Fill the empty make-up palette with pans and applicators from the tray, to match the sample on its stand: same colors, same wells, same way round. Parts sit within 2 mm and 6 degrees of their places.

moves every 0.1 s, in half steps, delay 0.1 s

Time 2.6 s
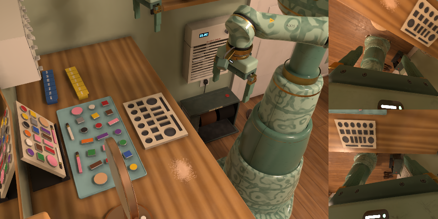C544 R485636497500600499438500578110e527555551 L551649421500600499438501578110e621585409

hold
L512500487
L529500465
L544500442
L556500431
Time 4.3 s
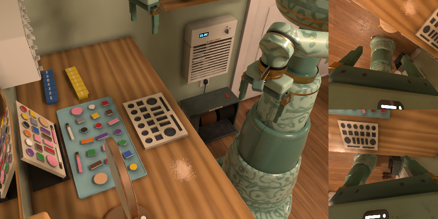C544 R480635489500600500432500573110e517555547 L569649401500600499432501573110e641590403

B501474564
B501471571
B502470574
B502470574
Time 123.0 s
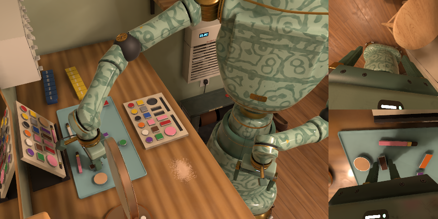C544 R445709395500600500442500582026e470637462 L584744400501600499407501536110e649687431

hold
hold
R500492500
R500478500
R509470509500502500500e486480519
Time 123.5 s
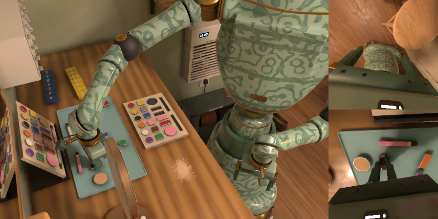C544 R445708395500600500442500582017e470636462 L583744400501600499407501536110e649687431

R525474527e476478542
R541478550500504500500
R557478570500506500500
R568480581500506498500
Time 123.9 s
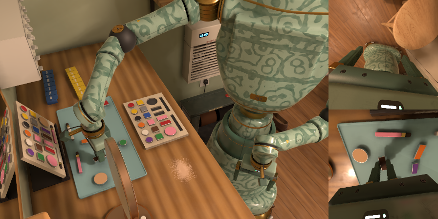C544 R451703403499600499444500583017e463631476 L583744400501600499407501536110e649688431

R574486588502506498500
R574490588502506498500
R576494588502506498500
R576496586502508496500
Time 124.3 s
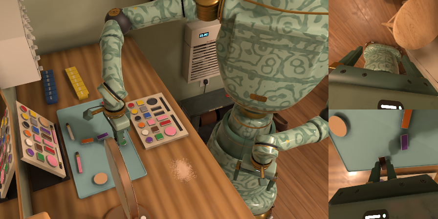C544 R466700421499600499448500585017e460626493 L584744400501600499407501536110e649688431

R574500588502508496500
R574504586500506498500
R574508588500506498500
R570512583502506498500
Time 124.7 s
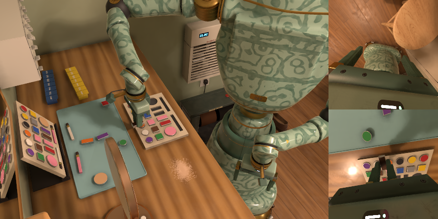C544 R482700439499600499452500588017e461621506 L584744400501600499407501536110e649688431

R567516579502506498500
R554518564500506500500
R540518546500506500500
R525514529500506498500
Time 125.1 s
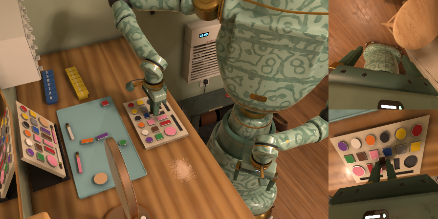C544 R494704454499600499456500590017e462619512 L584744400501600499407501536110e649688431

R513508515502504498500
R505504507
hold
hold
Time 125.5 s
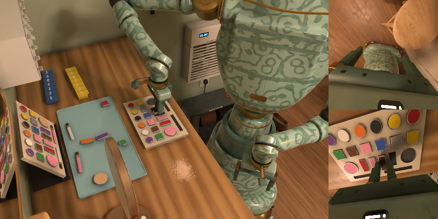C544 R497706457500600500458500591017e462619512 L584744400501600499407501536110e649688431

hold
R500504500500502500500
R502508500
R502510502
R500510502
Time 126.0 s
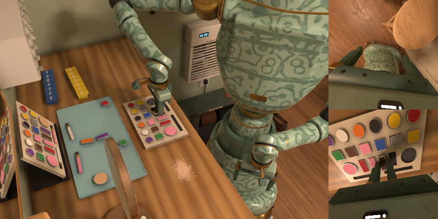C544 R497707457500600500459500591017e462620512 L584744400501600499407501536110e649688431

R500510500
R500508500500500500497
R500506500
hold
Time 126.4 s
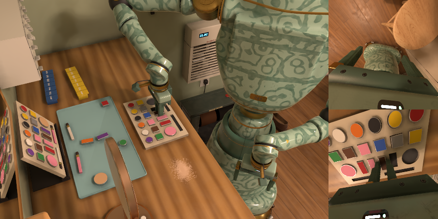C544 R497709457500600500459500591017e462621511 L584744400501600499407501536110e649688431

hold
hold
hold
R500500500
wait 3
R500500500500500500503
hold
R500496500
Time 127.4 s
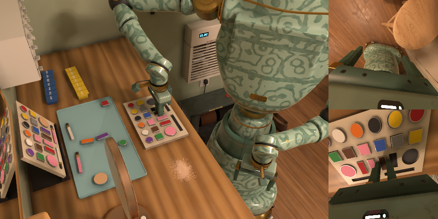C544 R497709457500600500459500591020e462621511 L584744400501600499407501536110e649688431

R500484502
R494476497
R479474488500498500500
R458478474500496500500
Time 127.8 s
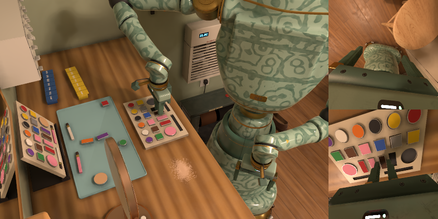C544 R496706456500600500459500591020e462619513 L584744400501600499407501536110e649688431

R437480462500496500500
R424482454500496500507
R418486452500496500500
R418490452500496502500
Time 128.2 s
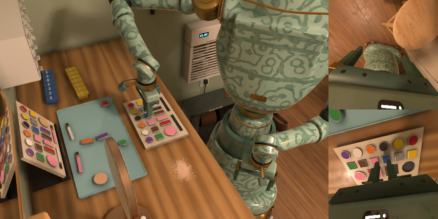C544 R482701448501600500456500590027e461618511 L584744400501600499407501536110e649688431

R416494451498496502500
R416498452498496500500
R418502452500496500500
R420508454500496502500
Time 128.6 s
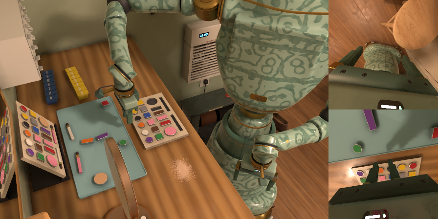C544 R464701437501600500453500589027e461622504 L584744400501600499407501536110e649688431

R426512456500496502500
R435514461500496502500
R453516471500496502500
R470516483500496502500
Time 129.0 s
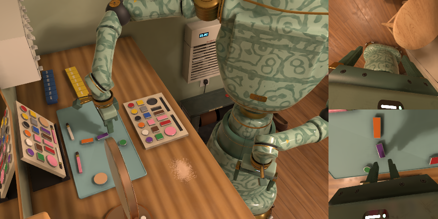C544 R449703428501600500451500587027e461627496 L583744400501600499407501536110e649688431

R485510492500496502500
R494504497
hold
hold
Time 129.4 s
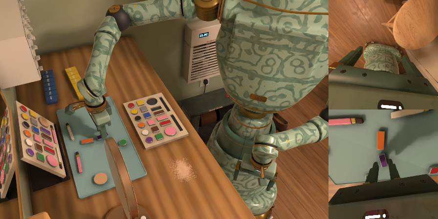C544 R446705426501600500449500586027e461628494 L584744400501600499407501536110e649688431

R500500502
hold
hold
hold
R500508500500498500500
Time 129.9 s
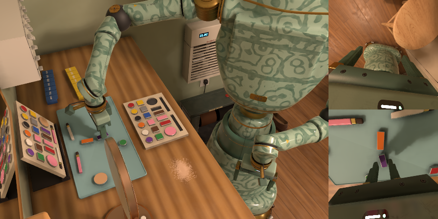C544 R446705426500600500449500586027e461628494 L584744400501600499407501536110e649688431

R500516502
R502518502
R502514500
R500508500
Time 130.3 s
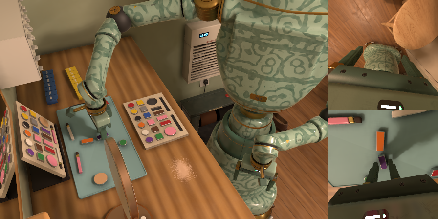C544 R446709427500600501448500586027e461629493 L583744400501600499407501536110e649688431

R500504500
hold
hold
R500498500498498502488
